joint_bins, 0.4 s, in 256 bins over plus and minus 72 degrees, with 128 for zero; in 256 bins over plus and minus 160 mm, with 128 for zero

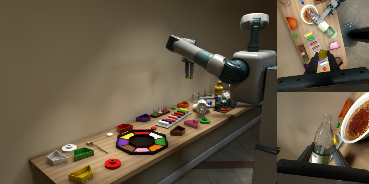R joints -18 42 -8 110 -33 11 -29, 553 -310 118, 87 48 -5, 2 -14 -99, 67. L joints 109 -2 -99 80 110 -84 160, 571 -136 366, 0 0 -100, -99 17 0, 33. Torso joints 859. Base. Camera -497 1540 764, 67 -69 -26, -72 -70 -1

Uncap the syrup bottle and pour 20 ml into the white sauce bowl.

128 129 127 128 132 128 133 123 128 128 128 128 128 128 128 1 128 128 128 128
